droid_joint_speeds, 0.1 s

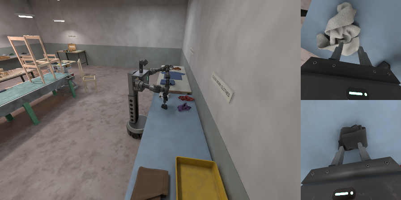R joints 94 23 -113 99 -60 4 -23, 512 -133 81, -3 16 -99, -16 97 17, 42. L joints 105 33 -117 117 -68 3 31, 467 232 140, 0 0 -100, 63 -78 0, 46. Torso joints 751. Base. Camera 811 -1887 1180, -26 82 -50, 95 31 2

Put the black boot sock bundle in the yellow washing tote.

[0.01, -0.18, -0.01, -0.04, -0.10, -0.03, 0.09, 0.58, -0.04, -0.11, 0.01, -0.14, -0.08, 0.06, 0.36, 0.58, 0.000, 0.000, 0.000, 0.00]
